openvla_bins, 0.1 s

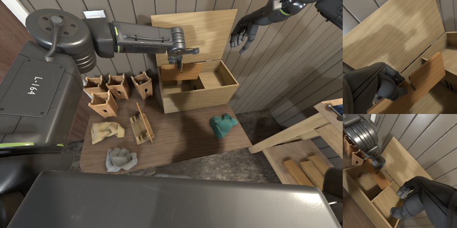R 230 -232 395, 0 53 85, -35 -79 50, 30, tips 13 18 104, 17 61 105, 4 61 105, -11 61 102, -23 63 92. L 35 -250 592, 9 47 88, 7 88 -47, 1, tips 15 -30 104, 23 -44 106, 4 -43 105, -10 -41 101, -23 -41 91. Base. Head 3 57. Camera 611, 0 -54 -84

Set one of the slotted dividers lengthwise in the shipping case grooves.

128 128 128 128 128 128 96 128 128 128 128 128 128 128 128 128 128 128 128 128 128 128 128 131 132 128 128 128 0 128 128 128 128 128 128 128 128 128 128 128 128 128 128 128 128 128 128 128 128
